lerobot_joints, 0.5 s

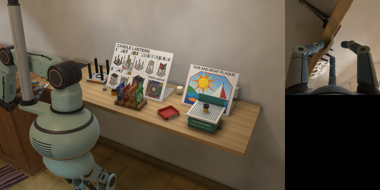R joints -85 80 85 -92 97 165, 234 479 15, 100 -9 0, 0 -1 100, 52, tips 0 -34 147, 30 17 147, -30 17 146. Torso joints 285. Base. Camera -868 -815 848, 78 38 -51, 43 -90 -2
{"j1.pos": -85.0, "j2.pos": 79.6, "j3.pos": 84.9, "j4.pos": -91.7, "j5.pos": 97.0, "j6.pos": 165.5, "grip.pos": 37, "thumb_x.pos": 0.0, "thumb_y.pos": -34.1, "thumb_z.pos": 146.8, "index_x.pos": 29.8, "index_y.pos": 17.0, "index_z.pos": 146.5, "middle_x.pos": -29.6, "middle_y.pos": 16.9, "middle_z.pos": 146.2, "t1.pos": 285.3, "forward.pos": 0.0, "left.pos": 0.0, "turn_left.pos": 0.0}

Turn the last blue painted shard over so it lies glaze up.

{"j1.pos": -84.5, "j2.pos": 80.0, "j3.pos": 84.8, "j4.pos": -92.3, "j5.pos": 97.1, "j6.pos": 165.7, "grip.pos": 30, "thumb_x.pos": 0.0, "thumb_y.pos": -29.1, "thumb_z.pos": 146.8, "index_x.pos": 25.8, "index_y.pos": 15.0, "index_z.pos": 146.5, "middle_x.pos": -25.6, "middle_y.pos": 14.9, "middle_z.pos": 146.2, "t1.pos": 285.3, "forward.pos": 0.0, "left.pos": 0.0, "turn_left.pos": 0.0}
